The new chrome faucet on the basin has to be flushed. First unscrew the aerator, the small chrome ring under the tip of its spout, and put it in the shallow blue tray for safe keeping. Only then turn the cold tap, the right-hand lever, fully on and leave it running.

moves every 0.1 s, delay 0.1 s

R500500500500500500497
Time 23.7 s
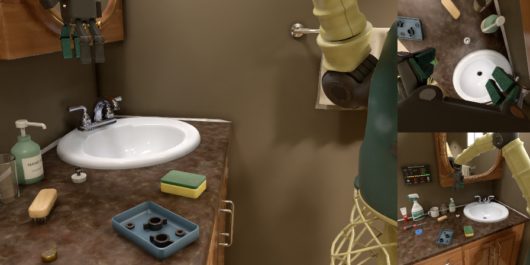C518 R431525466500600501440499580112e546429468

R504503503501500503500
R510508508503500507494
R516513513504502513500
R521519517505504518494
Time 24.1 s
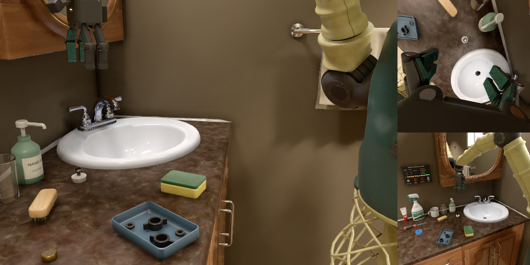C518 R434529470490599504442491581104e552427466

R522523520505506521500
R520525521504507522494
R517525521503507522500
R514525520503507522494
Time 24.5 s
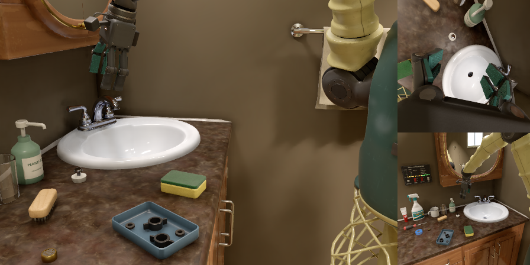C518 R443539478460591512456469584092e567423459

R511526519502508523500
R509526519501508523492
R505527520499508523500
R502528521498508523491
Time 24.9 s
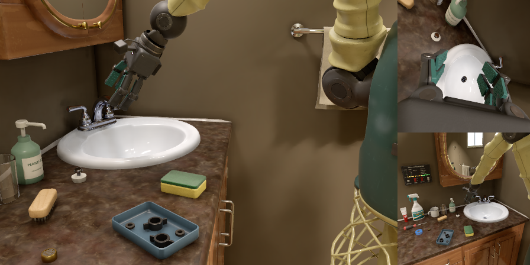C518 R446552488431570520481457588074e568424456

R499530523497507523500
R496531524496507523489e447510531
R493532529494507523500e436519528
R490532534492505523489e429528527
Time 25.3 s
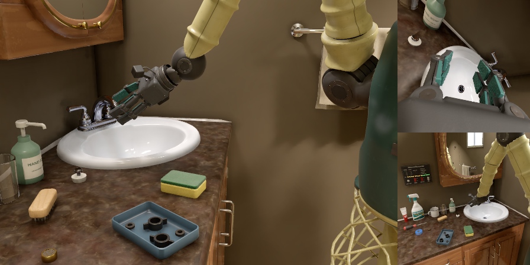C518 R444565499414546524504460592053e548428467

R489531540489502522500e425536529
R488529549486499520500e429544522
R491524556484495517500e436546517
R495517560483492513500e445545518
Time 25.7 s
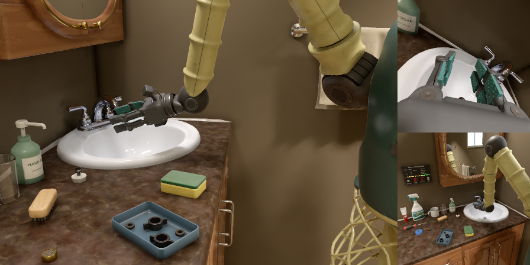C518 R440575517405527515510479597046e519445477

R500510561482490508500e455537528
R504505560483488504500e468523555
R508503556485488502500e481512572
R509501549487490501500e491507568
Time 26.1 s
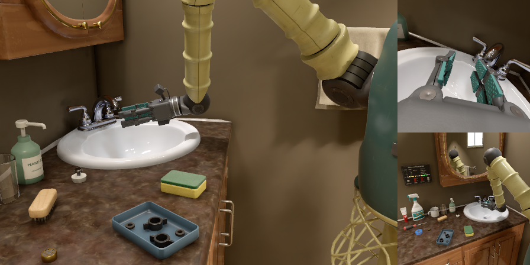C518 R442578543402521493494504600046e505455498

R509500537489492500500e496506551
R507499526492494500500
R505499516495497500500
R502500507
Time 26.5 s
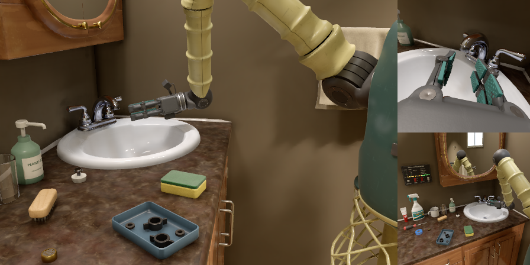C518 R445578555404520482485517597046e505457514

hold
R500499499
hold
hold
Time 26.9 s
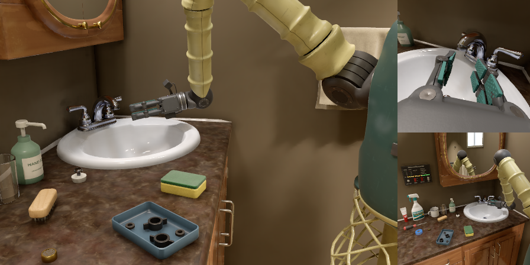C518 R445578555404519482485517597046e504458515

hold
R500498499
hold
hold
hold
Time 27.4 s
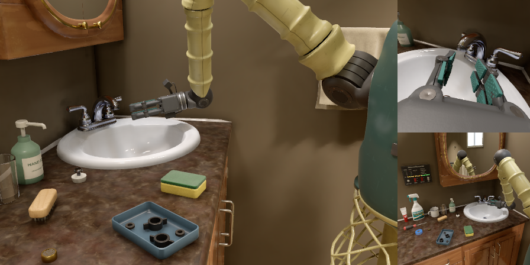C518 R445578555404519482485517597046e505457515

R498500499500497500500
R494500499499494501500
R490499499498490502500
R488500498497488502497
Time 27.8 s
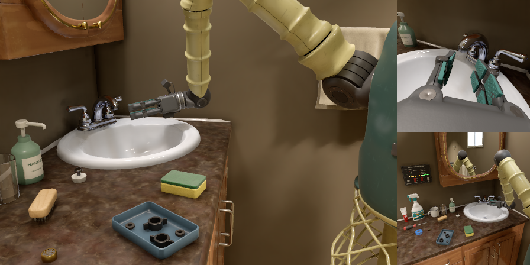C518 R442578555405518473477518595046e504459517

R488500496497487502500
R488499495498486502500
R488500494498486502500
R487501494497487502496
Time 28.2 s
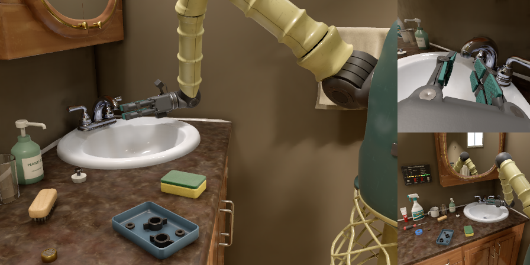C518 R436578553413514452455521587040e501464523

R488501495497489502500
R490500495498490502500
R494500496499492501500
R496499497499495501461
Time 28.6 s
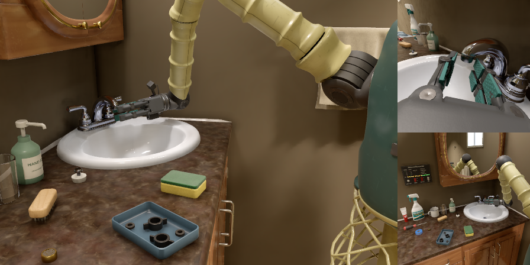C518 R432579551420510440444523579036e498468527

hold
R500500499
hold
hold
hold
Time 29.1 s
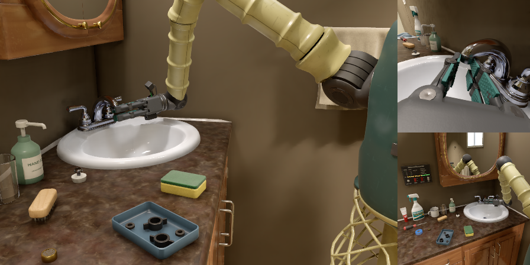C518 R432578551421510440443523579024e498469528

R501499498502506499500
R501499498503513498500
R501499497505521497500
R501499496506527496500
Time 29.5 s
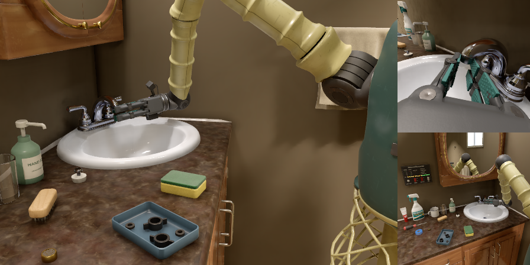C518 R432578550411514456459521589024e500464522

R501499496506530495500
R500499496506529495500
R500500496507528495500
R500500497507529495500
